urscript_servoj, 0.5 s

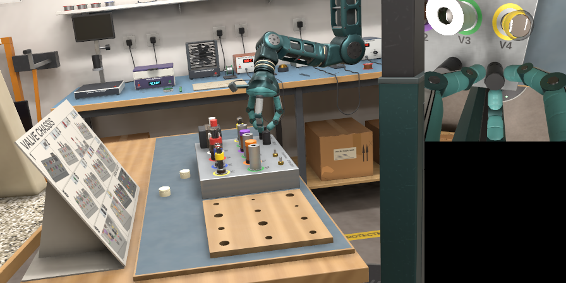R joints -52 -8 115 32 -78 125, 224 277 99, 6 7 -100, 29 -96 -5, 26, tips 0 -22 153, 18 10 152, -18 10 152. Torso joints 831. Base. Camera -509 1491 452, 59 -77 -26, -81 -58 -10
servoj([-0.9098, -0.1445, 2.0142, 0.5600, -1.3676, 2.1849])
rq_move(210)
set_thumb([0.000, -0.022, 0.153])
set_index([0.018, 0.010, 0.152])
set_middle([-0.018, 0.010, 0.152])
set_torso([0.831])
set_base([0.000, 0.000, 0.0000])

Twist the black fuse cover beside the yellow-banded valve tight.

servoj([-0.8712, 0.0167, 1.8642, 0.7152, -1.8859, 1.5399])
rq_move(226)
set_thumb([0.000, -0.017, 0.152])
set_index([0.013, 0.007, 0.153])
set_middle([-0.014, 0.008, 0.152])
set_base([0.000, 0.000, -0.0004])
